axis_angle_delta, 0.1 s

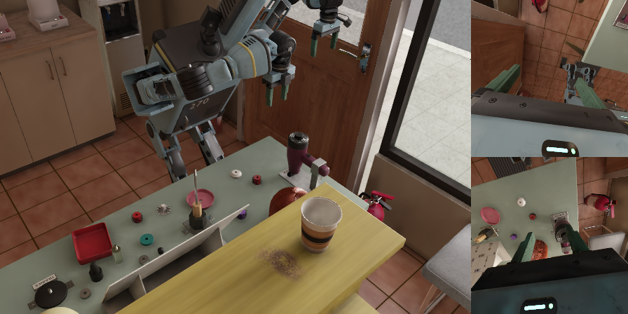R 443 53 1116, -1 0 -100, 0 100 0, 61. L 327 425 1156, 0 0 -100, 0 -100 0, 110. Base. Camera 1335 -890 1900, -59 50 -63, 64 77 2

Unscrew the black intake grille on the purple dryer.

right position: 4.4 1.5 -1.9; rotation: 0.23 -0.97 -0.04 0.4
left position: 0.0 0.0 0.0
base: 0.0 0.0 0.0
